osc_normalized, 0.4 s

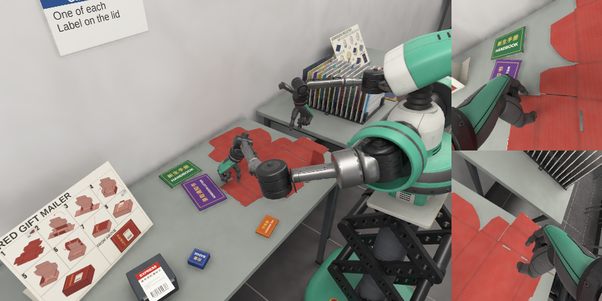R 520 -119 141, 3 42 -91, -10 -90 -42, 26, tips 15 18 124, 15 76 125, 6 43 74, -10 40 66, -21 40 59. L 597 243 22, -20 -11 -97, -85 -47 23, 26, tips 15 -19 124, 15 -75 126, 6 -44 75, -10 -40 67, -21 -39 60. Base. Camera -134 970 930, 58 -56 -59, -72 -69 -6

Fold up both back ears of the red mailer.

[0.000, 0.000, 0.000, 0.000, 0.000, 0.000, 0.45, 0.000, 0.000, 0.000, 0.000, 0.000, 0.000, 0.000, 0.000, 0.000, 0.000, 0.000, 0.000, 0.000, 0.000, 0.000, -0.092, 0.004, 0.001, 0.000, 0.000, 0.000, 0.47, 0.000, 0.000, 0.000, -0.003, -0.002, -0.007, 0.000, 0.000, 0.000, 0.000, 0.000, 0.000, 0.000, 0.000, 0.000, 0.000, 0.000, 0.000]
